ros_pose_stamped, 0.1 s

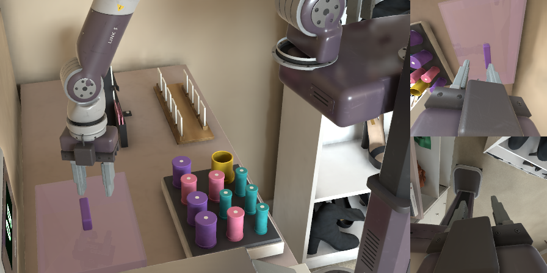R 258 -114 1076, -1 0 -100, 34 -94 0, 56. L 75 630 937, -4 1 -100, 51 86 -1, 42. Base. Camera -773 819 1616, 75 -37 -56, -44 -90 0
right_pose: {position: {x: 0.2578, y: -0.1136, z: 1.0764}, orientation: {x: 0.985, y: 0.174, z: -0.005, w: 0.000}}
right_gripper: {position: 0.0562}
left_pose: {position: {x: 0.0750, y: 0.6303, z: 0.9370}, orientation: {x: -0.266, y: -0.964, z: 0.000, w: 0.020}}
left_gripper: {position: 0.0418}
base: {forward: 0.0000, left: 0.0000, turn_left: 0.000}

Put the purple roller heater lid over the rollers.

right_pose: {position: {x: 0.2577, y: -0.1137, z: 1.0764}, orientation: {x: 0.985, y: 0.174, z: -0.006, w: 0.001}}
left_pose: {position: {x: 0.0760, y: 0.6407, z: 0.9369}, orientation: {x: -0.190, y: -0.982, z: 0.003, w: 0.011}}
base: {forward: 0.0000, left: 0.0001, turn_left: 0.000}
